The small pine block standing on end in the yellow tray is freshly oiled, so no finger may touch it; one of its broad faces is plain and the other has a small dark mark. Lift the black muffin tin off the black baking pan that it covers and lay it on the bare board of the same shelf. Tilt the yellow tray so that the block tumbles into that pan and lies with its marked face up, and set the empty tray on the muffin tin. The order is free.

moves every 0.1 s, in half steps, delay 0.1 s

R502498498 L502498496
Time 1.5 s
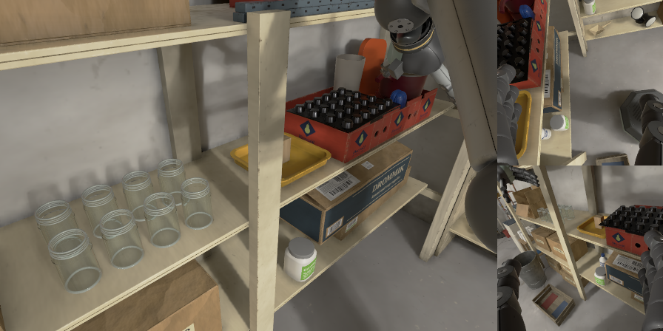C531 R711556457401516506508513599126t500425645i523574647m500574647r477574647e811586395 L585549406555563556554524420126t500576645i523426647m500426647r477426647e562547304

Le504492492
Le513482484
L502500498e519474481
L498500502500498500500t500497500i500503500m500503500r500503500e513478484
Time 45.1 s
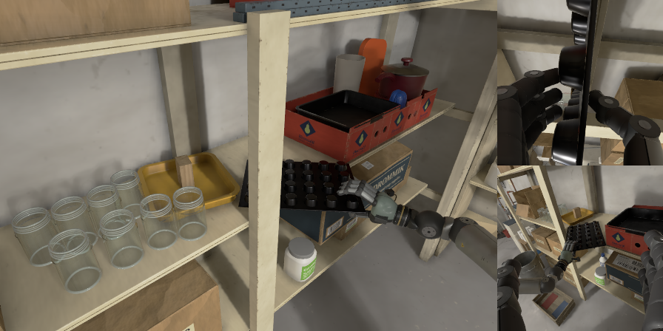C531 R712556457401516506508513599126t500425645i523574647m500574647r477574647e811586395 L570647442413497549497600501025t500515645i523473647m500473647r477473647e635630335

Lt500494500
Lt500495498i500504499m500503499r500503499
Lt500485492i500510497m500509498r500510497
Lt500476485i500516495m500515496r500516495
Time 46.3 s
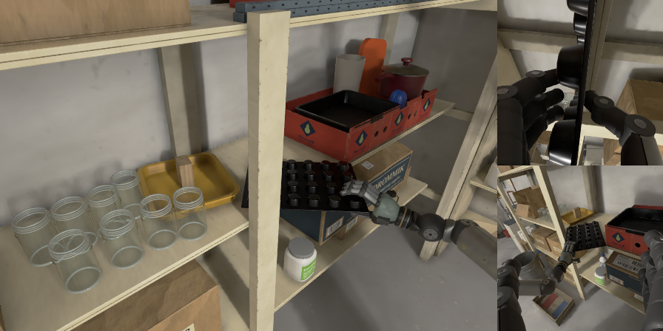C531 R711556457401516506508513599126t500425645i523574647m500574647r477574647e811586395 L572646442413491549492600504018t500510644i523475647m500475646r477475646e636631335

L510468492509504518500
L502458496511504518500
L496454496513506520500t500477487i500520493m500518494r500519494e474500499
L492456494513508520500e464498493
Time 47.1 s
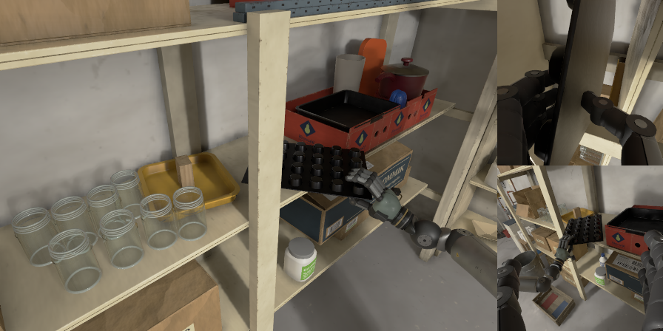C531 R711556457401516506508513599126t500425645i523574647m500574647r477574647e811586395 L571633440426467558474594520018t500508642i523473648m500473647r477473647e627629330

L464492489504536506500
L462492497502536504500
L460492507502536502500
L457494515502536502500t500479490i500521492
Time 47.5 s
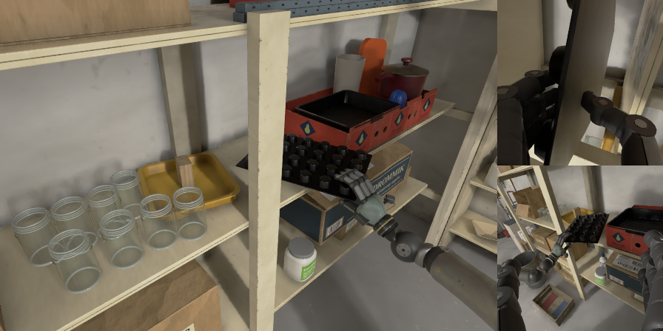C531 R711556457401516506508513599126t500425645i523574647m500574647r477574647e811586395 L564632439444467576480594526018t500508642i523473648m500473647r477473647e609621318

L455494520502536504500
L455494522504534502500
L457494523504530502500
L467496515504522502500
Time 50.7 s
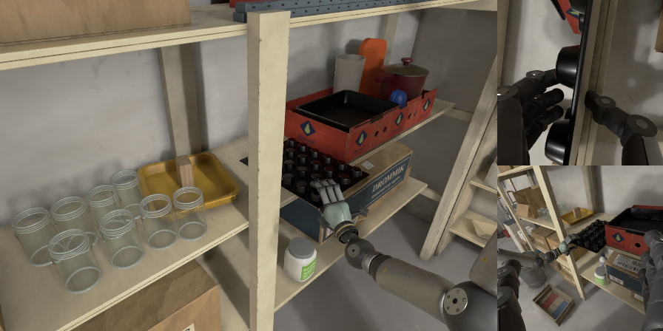C531 R711556457401516506508513599126t500425645i523574647m500574647r477574647e811586395 L554648450471484594495599516021t500513644i523474647m500474646r477474647e586612322

L502492498496500500500t500498499r500500501
L502490498496500500500t500498499r500499500
L502490498496500498500t500501499i500496500m500496500r500496500
L502492498496500498500t500510499i500493500m500492500r500493499
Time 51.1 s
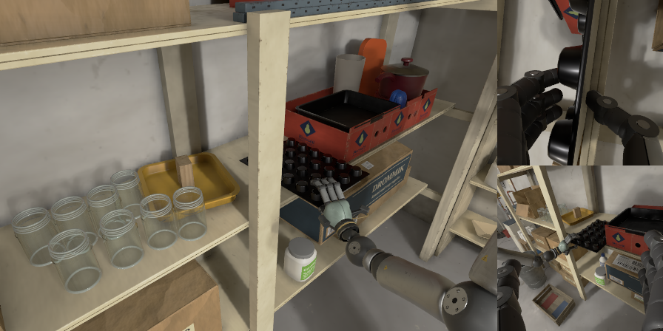C531 R711556457401516506508513599126t500425645i523574647m500574647r477574647e811586395 L554647450471487595496599512024t500514644i523474647m500473646r477473647e585611321

L500492498t500518499i500492500m500492500r500492500
L500494498498500500500t500518499i500496500m500495500r500496500
Lt500513500i500499500m500499500r500499500
Lt500503501i500502500m500501500r500502500
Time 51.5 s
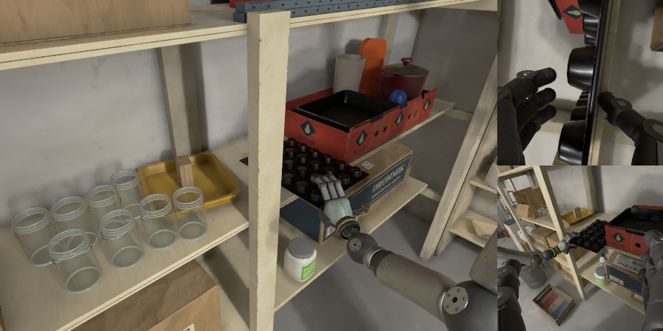C531 R711556457401516506508513599126t500425645i523574647m500574647r477574647e811586395 L554646450471489595497599510048t500531644i523467647m500466646r477466647e583609320

Lm500502500
Lt500497501i500503500m500503500r500503500
Li500503500m500503500r500503500
Lm500503500r500503500
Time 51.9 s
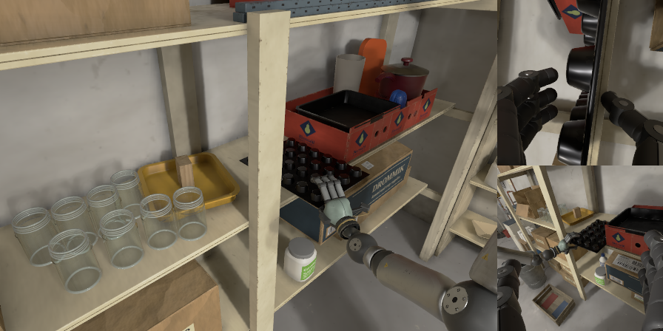C531 R711556457401516506508513599126t500425645i523574647m500574647r477574647e811586395 L554646450471489595497599510046t500532645i523469647m500468646r477468647e583609320

Lm500503500
hold
L500500498
hold
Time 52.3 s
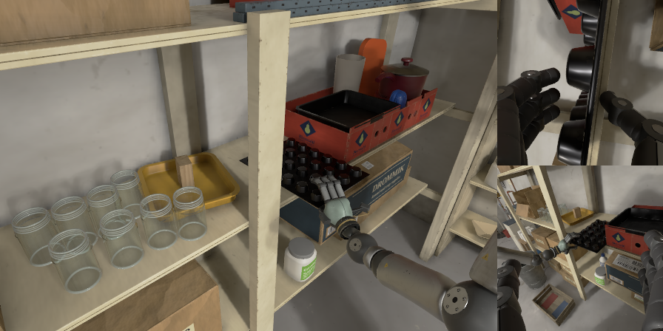C531 R711556457401516506508513599126t500425645i523574647m500574647r477574647e811586395 L554646450471489595497599510042t500531645i523470647m500471646r477471647e583609319

hold
L500498498
L502498496t500499500i500501500m500501500r500501500
L512498488498498500500t500496500i500502500r500502500
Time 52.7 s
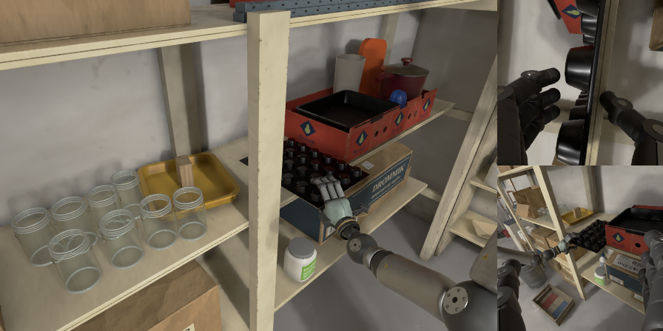C531 R711556457401516506508513599126t500425645i523574647m500574647r477574647e811586395 L554646450471489595497599510042t500531645i523471647m500471646r477471647e583609320

L531498479496494498500t500499500i500501500r500501500
L555500462494486498500
L574500453492480498500
L577506461492476496500
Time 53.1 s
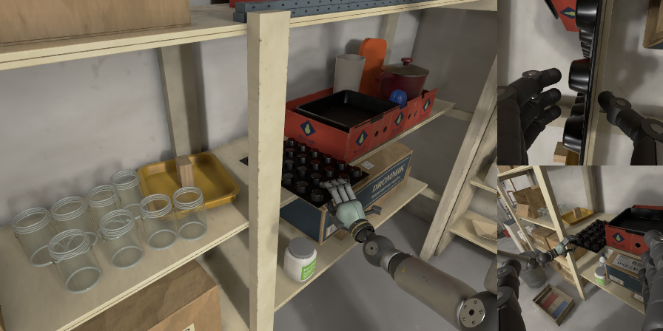C531 R711556457401516506508513599126t500425645i523574647m500574647r477574647e811586395 L562647444464493593497600506040t500529645i523472647m500472646r477472647e588609315

L569510480494472496500
L554518502496468498500
L537522521496468498500
L517520535496474498500
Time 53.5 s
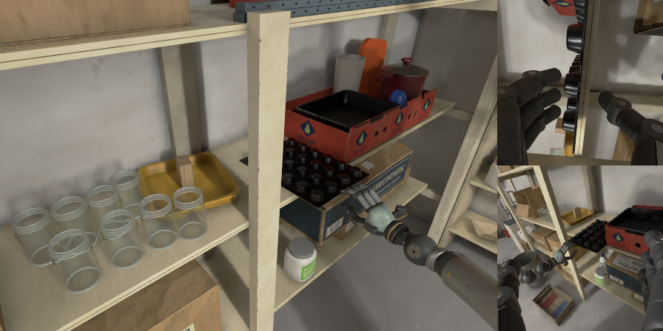C531 R712556457401516506508513599126t500425645i523574647m500574647r477574647e811586395 L575649441445498583499600501040t500529645i523472647m500472646r477472647e606617313

L495514542498480498500
L470506545
L456502549
L452500548500500498500e470512549
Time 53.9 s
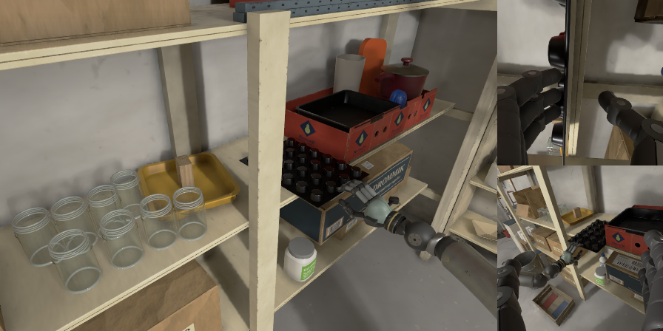C531 R712556457401516506508513599126t500425645i523574647m500574647r477574647e811586395 L573652451435500576499600500040t500529645i523472647m500472646r477472647e616626325

L450498550
L454498550
L458498547
L469498535
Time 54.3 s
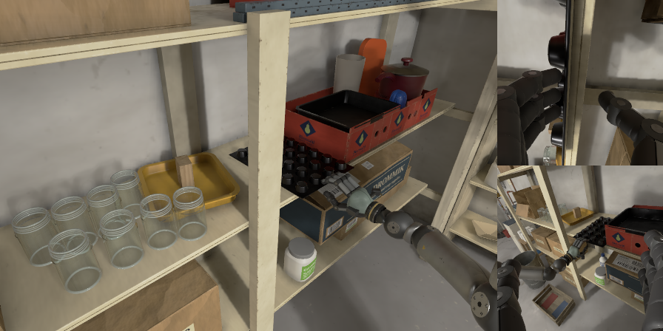C531 R711556457401516506508513599126t500425645i523574647m500574647r477574647e811586395 L563652462435500576500600500040t500529645i523472647m500472646r477472647e610628335

L479498519
L490498508
hold
hold
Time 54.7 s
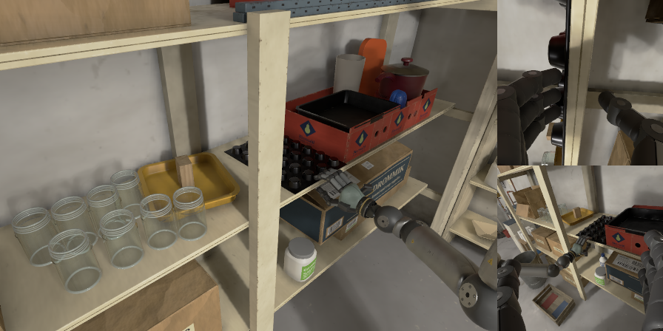C531 R711556457401516506508513599126t500425645i523574647m500574647r477574647e811586395 L559652466435500576500600500040t500529645i523472647m500472646r477472647e608629340

hold
L508498486t500498500i500502500m500501500r500502500
L519494475500498500500i500501500r500501500
L527484465500494496500t500492498i500504499m500504499r500504499
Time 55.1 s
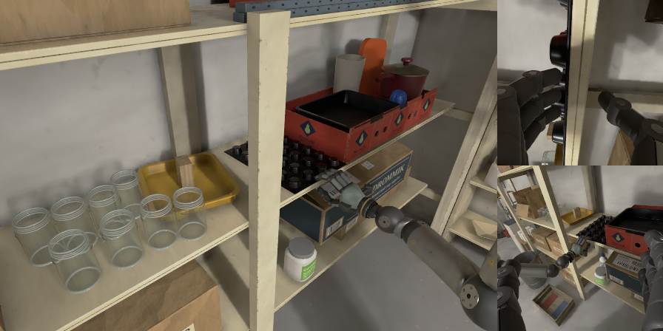C531 R711556457401516506508513599126t500425645i523574647m500574647r477574647e811586395 L561652465435500576500600500039t500529645i523473647m500472646r477473647e608629339

L529468463502488492500t500499500i500501500m500501500r500501500
L521452473504482488500t500498500i500501500r500501500
L510436486505474484500t500502501m500501501
L498430494505470482500r500501500
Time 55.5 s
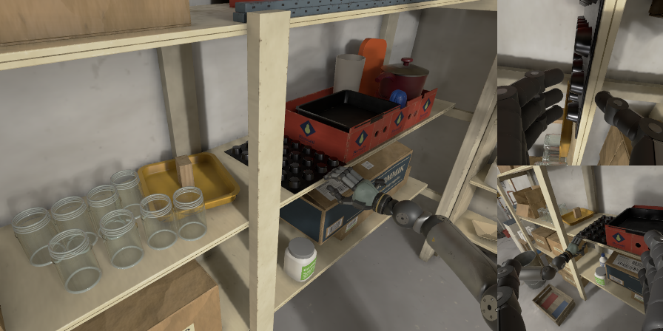C531 R711556457401516506508513599126t500425645i523574647m500574647r477574647e811586395 L565644458427504569507600502034t500525645i523474646m500474646r477474646e615629335

L490432498505470482500
L472444503505470482500e535516575
L450456508505470480500e523514591
L431470514505472480500e513508600
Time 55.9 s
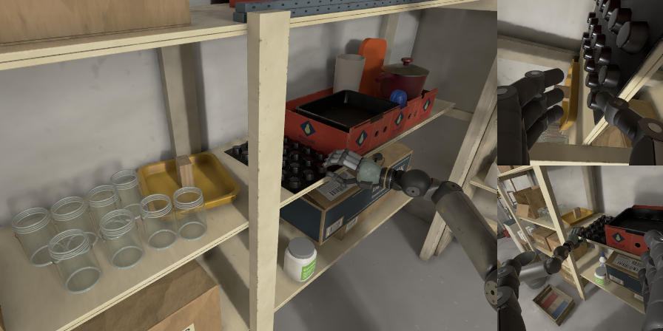C531 R712556457401516506508513599126t500425645i523574647m500574647r477574647e811586395 L561630459415513551519598508034t500526645i523474646m500475647r477475646e625633347

L421476517505470480500e504500610
L417478519505470480500
L417478519505470480500
L415478519505470480500e508472628
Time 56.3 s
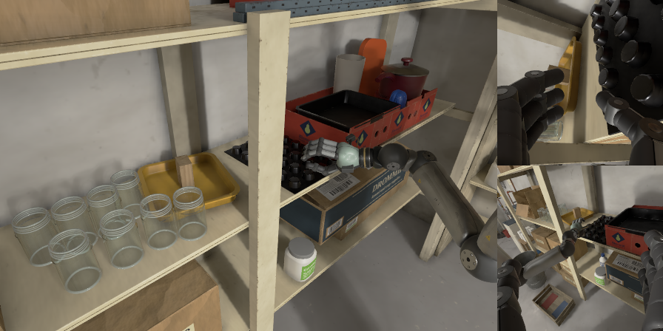C531 R711556457401516506508513599126t500425645i523574647m500574647r477574647e811586395 L544625463408524532531594517034t500526645i523474646m500475647r477475646e626633369

L417478519503472480500e505462630
L419480517503474480500e500450628
L421482513505474478500e486442616
L426490505509480474500e469442593
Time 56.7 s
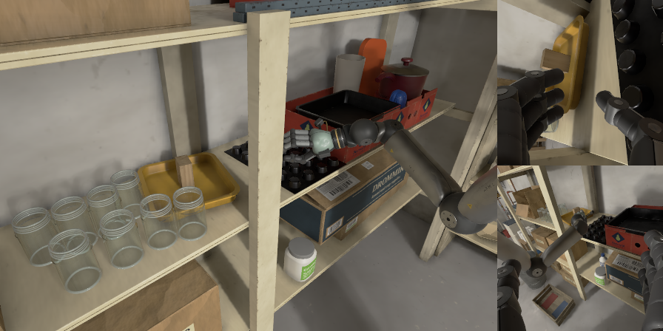C531 R711556457401516506508513599126t500425645i523574647m500574647r477574647e811586395 L525621467408537513540588527034t500526645i523474646m500475647r477475646e626625397

L426496497511486472500
L430500492511490470500
L432502488511492468500
L434504486513494468500
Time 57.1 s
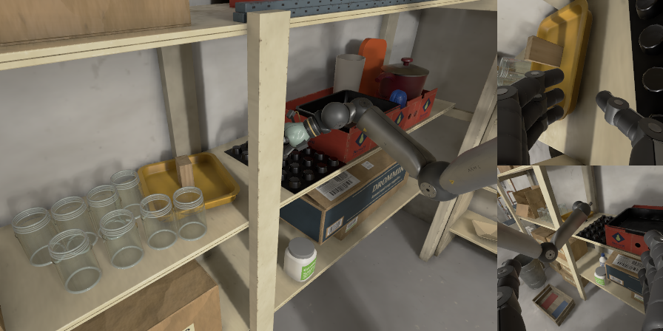C531 R711556457401516506508513599126t500425645i523574647m500574647r477574647e811586395 L510621467417556507554575538034t500527645i523474646m500475647r477475646e618614413

L434506488513494468500
L434504488513494468500
L432502488513494468500
L434504488511494468500
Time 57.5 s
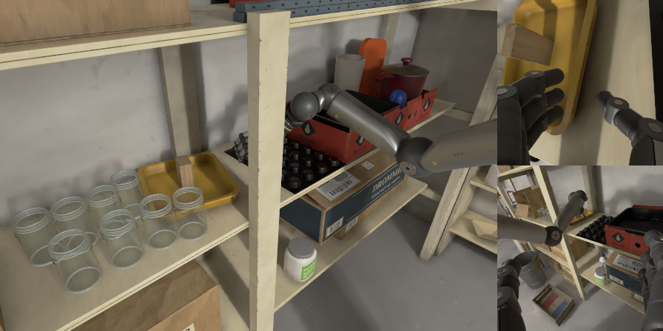C531 R711556457401516506508513599126t500425645i523574647m500574647r477574647e811586395 L495623465432573509568557547034t500527645i523474646m500475647r477475646e604601422

L440504488511494470500
L454502490509494478500
L472498493506498486500
L490496496504500494500
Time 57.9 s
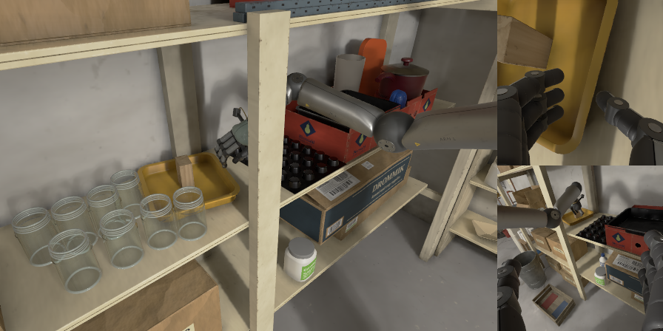C531 R711556457401516506508513599126t500425645i523574647m500574647r477574647e811586395 L483625463447584512575540554034t500527645i523474646m500475647r477475646e588585425

hold
hold
L502498498500500500500
Lt500499500i500501500m500501500r500501500
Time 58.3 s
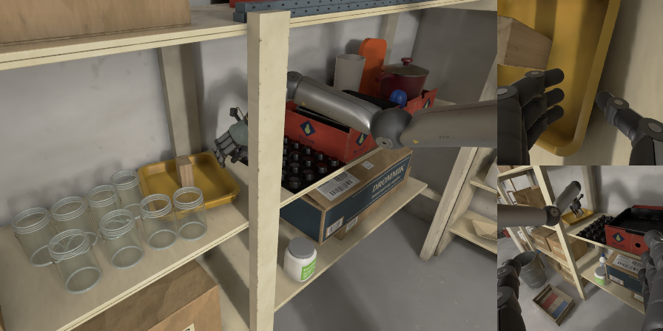C531 R711556457401516506508513599126t500425645i523574647m500574647r477574647e811586395 L482625463448585513575538554034t500527645i523474646m500475647r477475646e586583424

L496508500
L494520504t500498500m500502500
L490534508500502500500t500496500i500504500m500504500r500504500
L488544510t500496500i500504500m500504500
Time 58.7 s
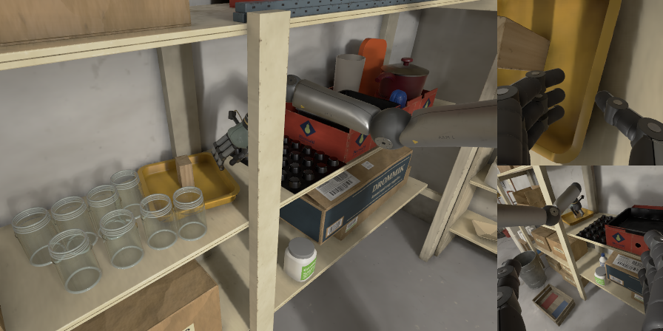C531 R711556457401516506508513599126t500425645i523574647m500574647r477574647e811586395 L481628463449585513575538554031t500525645i523475646m500476647r477476646e585583424

L492544506500502502500t500497499i500501500m500502499r500501500
L496538502t500491497i500504499m500505498r500504499
L500524498t500499500i500502500m500503500r500502500
L500514496t500501501i500504501m500503501r500504501
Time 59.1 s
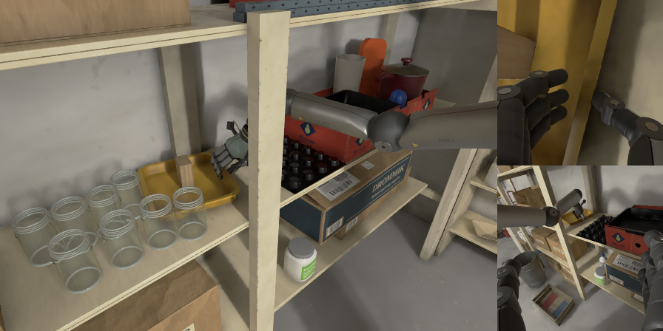C531 R711556457401516506508513599126t500425645i523574647m500574647r477574647e811586395 L479638465449585513576538553022t500520644i523479646m500481646r477480646e584584423

L500506496t500503501i500503501m500503501r500503501
L502504498i500505500m500504500r500504500
Lt500495499i500503499m500503499r500503499
L502498498t500483494i500508497m500507497r500508497
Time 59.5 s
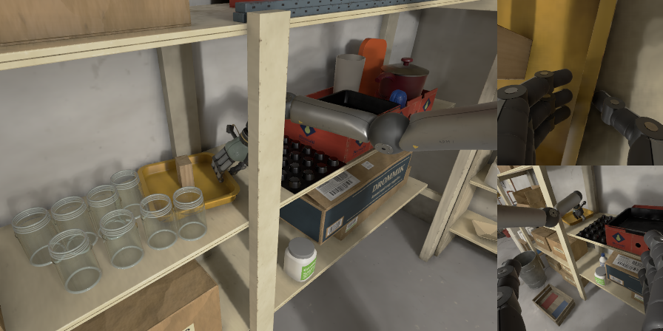C531 R711556457401516506508513599126t500425645i523574647m500574647r477574647e811586395 L479640465448585513576538553020t500522645i523483647m500485647r477484647e584585422

Lt500498500i500503500m500502500r500503500
Lt500502501i500503501m500503501r500503501
Lt500505502i500502501r500502501
L502496496i500504500m500504500r500504500
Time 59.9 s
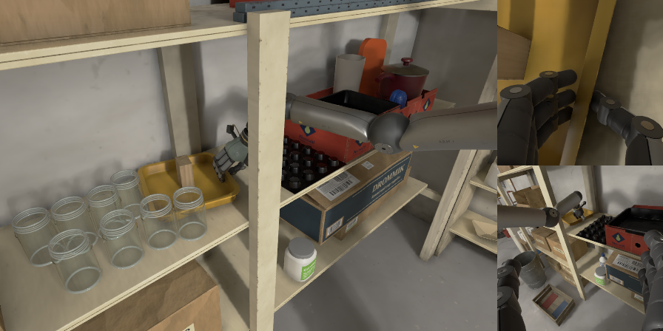C531 R711556457401516506508513599126t500425645i523574647m500574647r477574647e811586395 L479640465448585513576538553012t500518644i523488646m500488646r477488646e584585422

Li500505500m500505500r500505500
Li500504500m500505500r500504500
Li500505500m500504500r500504500
Lt500496499i500501499m500501499r500501499
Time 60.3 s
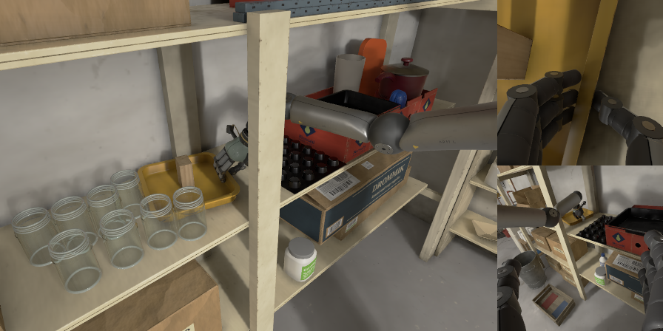C531 R711556457401516506508513599126t500425645i523574647m500574647r477574647e811586395 L479640465448585513576538553009t500519645i523492647m500493647r477493646e584585422

Lt500487495i500505497m500505497r500505497
Lt500478490i500510495m500510495r500510495
Lt500473486i500514493m500514493r500513494
Lt500475487r500513494
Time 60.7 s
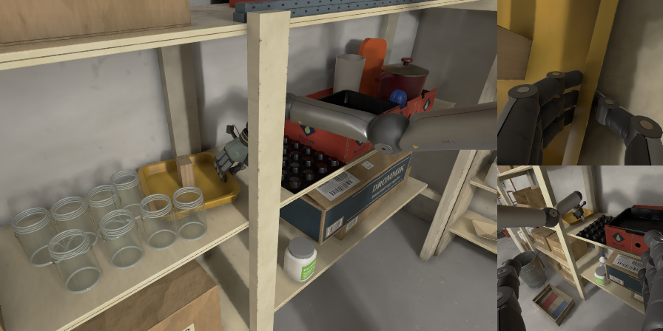C531 R711556457401516506508513599126t500425645i523574647m500574647r477574647e811586395 L479640465448585513576538553003t500515643i523494645m500495645r477495645e584585422

Lt500475487i500514494m500514494r500513494
Li500514493m500514493
hold
Lr500513494
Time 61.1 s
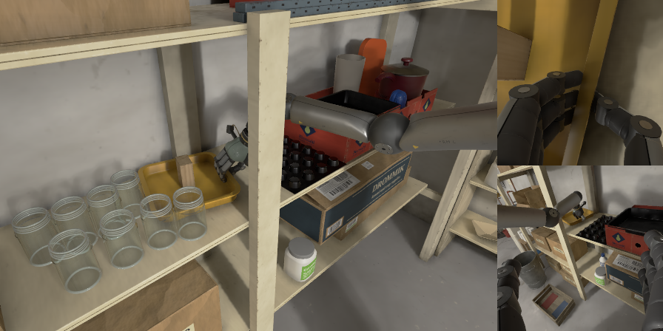C531 R711556457401516506508513599126t500425645i523574647m500574647r477574647e811586395 L479640465448585513576538553002t500515643i523495645m500495645r477495645e584585422

hold
hold
L504494496
hold
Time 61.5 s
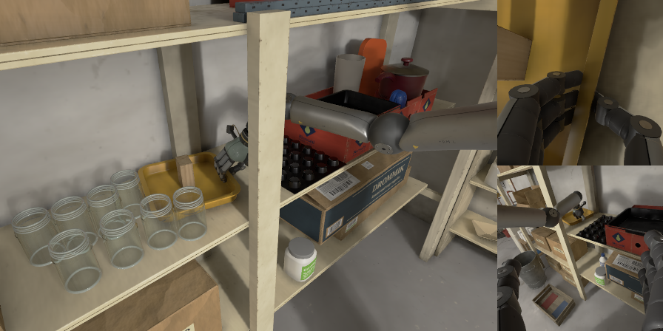C531 R711556457401516506508513599126t500425645i523574647m500574647r477574647e811586395 L479640465448585513576538553002t500515643i523495645m500495645r477495645e584585422

hold
L504496498
hold
L506494500500500502500
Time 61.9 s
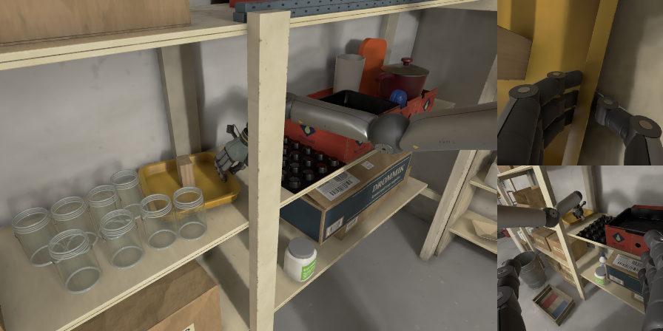C531 R711556457401516506508513599126t500425645i523574647m500574647r477574647e811586395 L479640465448585513576538553002t500515643i523495645m500495645r477495645e585585422

L512492500498498506500
L520490505496494510500
L528484509491492518500
L538478513489492520500
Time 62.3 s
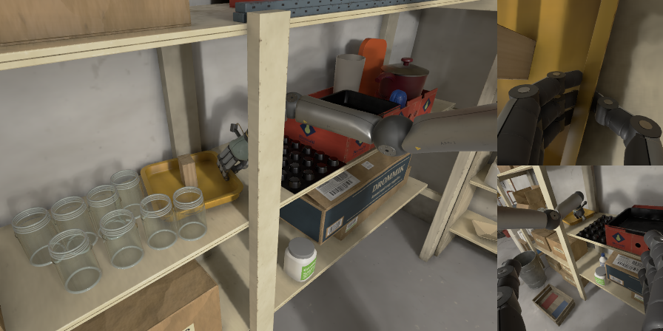C531 R711556457401516506508513599126t500425645i523574647m500574647r477574647e811586395 L481638466443582510572544554002t500514643i523494646m500495645r477495645e588587423

L543470516491492518500
L545466518493492516500t500477488i500516492m500515493
L545466518494494514500
L537470515496496512500i500518491m500516492
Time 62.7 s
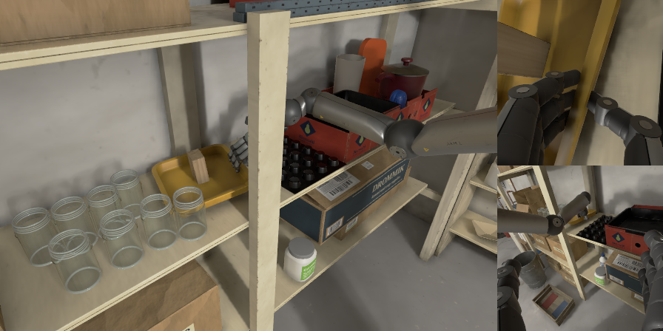C531 R711556457401516506508513599126t500425645i523574647m500574647r477574647e811586395 L490633470433575501563555555002t500513642i523492647m500494646r477495645e597591426

L528476511496496508500
L518486505t500479490i500520489m500517491r500514493
L508492498498500504500
hold
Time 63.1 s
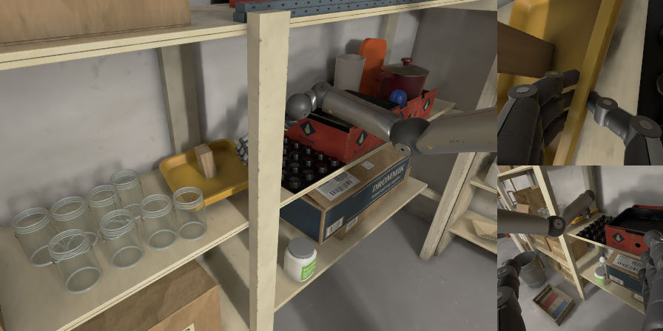C531 R711556457401516506508513599126t500425645i523574647m500574647r477574647e811586395 L495629473431572498560559555002t500513642i523491647m500493647r477495645e602591428

hold
hold
hold
L518494501500502504500
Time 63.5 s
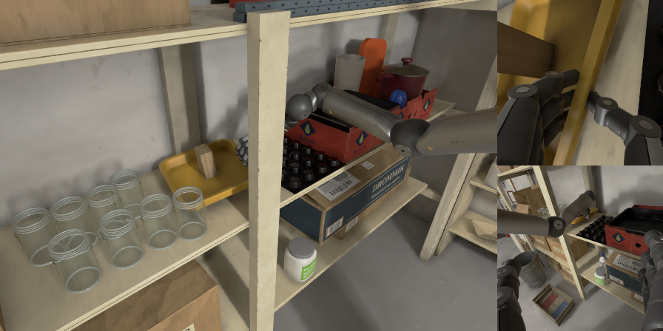C531 R711556457401516506508513599126t500425645i523574647m500574647r477574647e811586395 L495629473430572498560559554002t500513642i523491647m500493647r477495645e602591428

L538490505500506506500i500521488
L568488512498510506500
L590484515498514508500
L603484520498516508500t500480491i500521488m500518490
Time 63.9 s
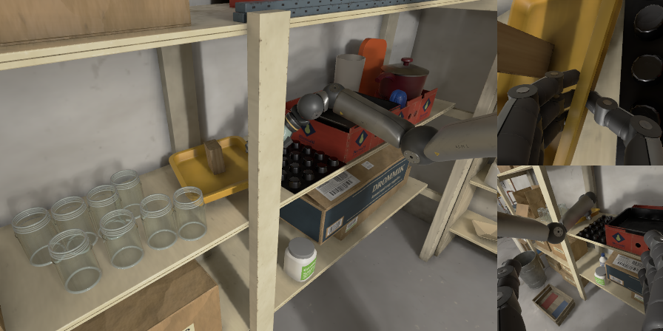C531 R711556457401516506508513599126t500425645i523574647m500574647r477574647e811586395 L505628475428570502561561550002t500513642i523492647m500493646r477495645e609596427

L607484522496518506500e598518503
L603488526496518504500e610496514
L603494532498518504500e606492508
L599500535500520502500e582500495
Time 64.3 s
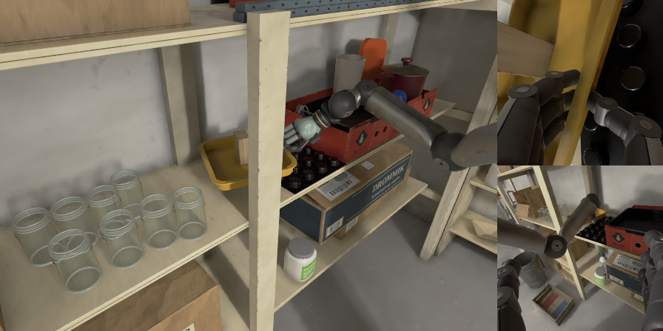C531 R711556457401516506508513599126t500425645i523574647m500574647r477574647e811586395 L528626481427568511566563541002t500513642i523492647m500494646r477495645e629601427

L591504537500520498500
L577512535500518494500
L557520528502516490500
L535528519502512486500
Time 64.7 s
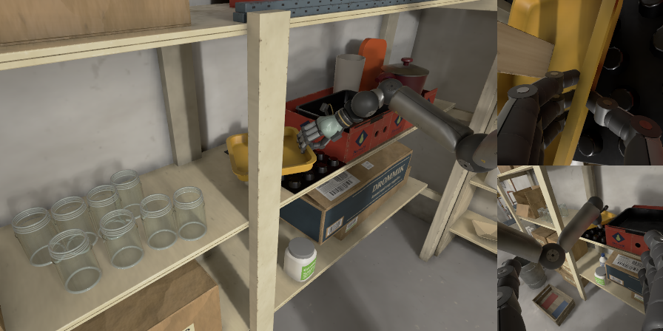C531 R711556457401516506508513599126t500425645i523574647m500574647r477574647e811586395 L547628489432570522573561531002t500513642i523492647m500494646r477496645e644601426

L520532513501508484500
L510526506500506486500
L504516502502504490500
L502506500r500512494
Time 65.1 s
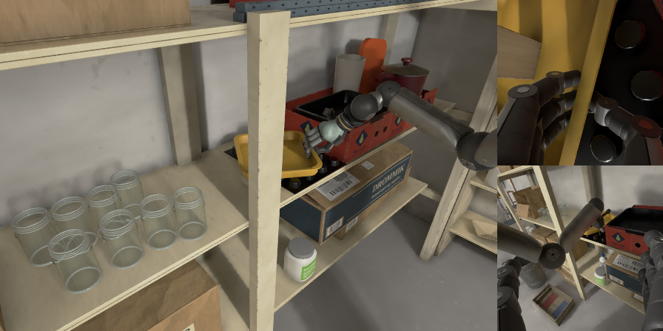C531 R711556457401516506508513599126t500425645i523574647m500574647r477574647e811586395 L551634492442577526581552527002t500514643i523493646m500495646r477496645e645600426

hold
hold
hold
L500498498500500502500
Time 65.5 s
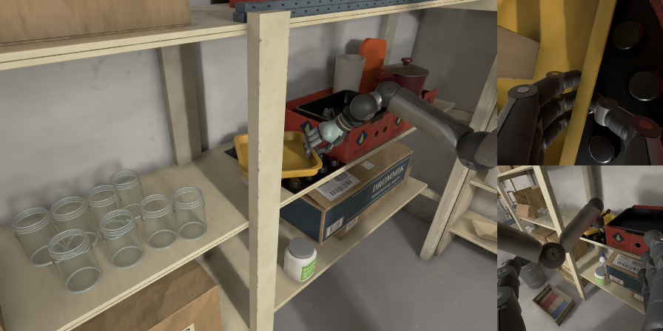C531 R711556457401516506508513599126t500425645i523574647m500574647r477574647e811586395 L551634493442577527581551527002t500514643i523493646m500495645r477496645e645600426

hold
hold
hold
L498500498500500498500t500481492i500518491m500514493r500511495
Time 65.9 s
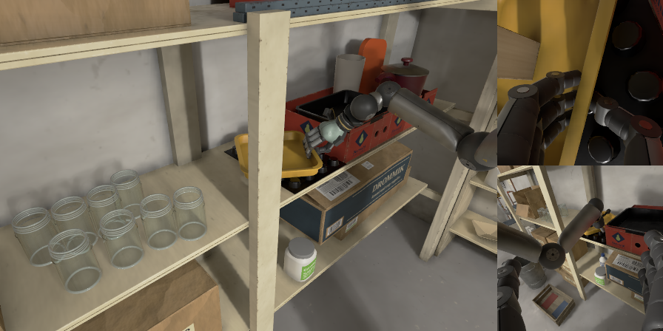C531 R711556457401516506508513599126t500425645i523574647m500574647r477574647e811586395 L551634493442577527581552527002t500514643i523494646m500495645r477496645e645600426

Lt500491497i500508496m500507497r500505498
Lt500500499i500499500m500500501r500501500
Lt500501500m500499500r500499500
hold
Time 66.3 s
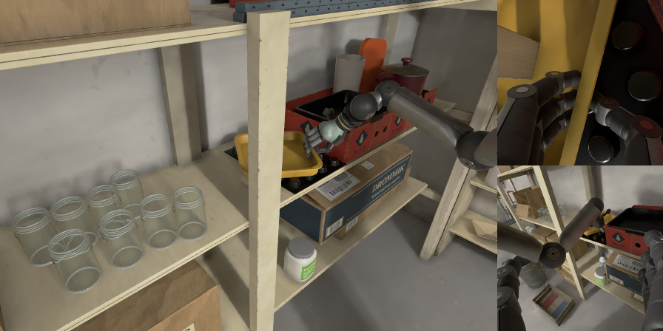C531 R712556457401516506508513599126t500425645i523574647m500574647r477574647e811586395 L551634493443578527582551527004t500515643i523492646m500494647r477495646e645599427

Lt500501500i500500499m500499499r500499499
Lt500502500i500498500m500498500r500498500
Lt500503500i500496500m500497500r500497500
Li500497500
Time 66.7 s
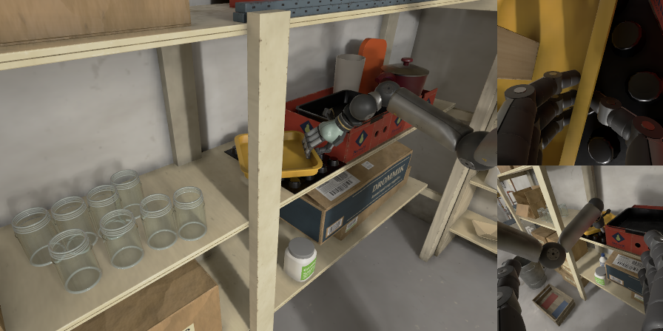C531 R711556457401516506508513599126t500425645i523574647m500574647r477574647e811586395 L551635493443577527582551527008t500517643i523491646m500492646r477493645e645600427

Lt500502500i500495500m500495500r500495500
Lt500501501i500495501m500494501r500493501
Lt500505501i500493501m500491501r500490501
L500498498500500498500t500507501i500492500m500491500r500490501
